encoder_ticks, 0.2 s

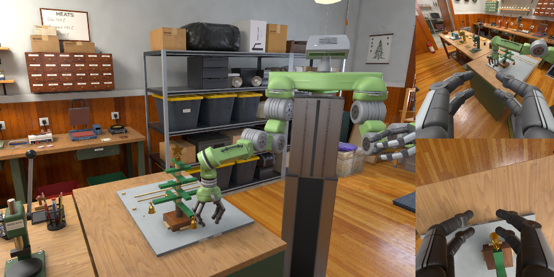R joints 26 17 76 1 38 -116 67, 551 -431 157, 0 -1 -100, 58 -82 0, 40, tips 18 -28 146, 18 28 147, -18 28 146, -18 -28 146. L joints 14 46 58 16 133 -145 83, 632 98 516, 2 -92 -39, -100 -3 0, 38, tips 18 27 147, 18 -27 147, -18 -27 147, -18 27 147. Torso joints 811. Base. Camera 1518 -172 749, -93 -25 -25, -26 97 0
2347,2241,2916,2062,2483,729,2811,40,18,-28,146,18,28,147,-18,28,146,-18,-28,146,2204,2571,2705,2236,3558,397,2988,38,18,27,147,18,-27,147,-18,-27,147,-18,27,147,811,0,0,2048

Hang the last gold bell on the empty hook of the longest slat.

done
